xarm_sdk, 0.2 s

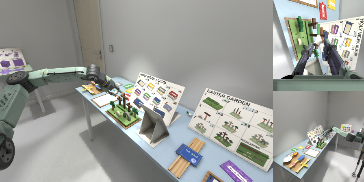R 831 127 1019, 65 13 -75, 76 -8 64, 32. Base. Camera 398 -535 1439, 61 65 -46, 74 -68 2
arm.set_servo_cartesian([831.0, 127.3, 1019.1, 139.4, -8.8, 91.6])
arm.set_gripper_position(229)
base.move(0.0, 0.0, 0.0)

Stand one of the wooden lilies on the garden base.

arm.set_servo_cartesian([831.4, 128.1, 1018.6, 139.5, -8.8, 91.5])
arm.set_gripper_position(2)
base.move(-8.5, -15.7, 0.0)
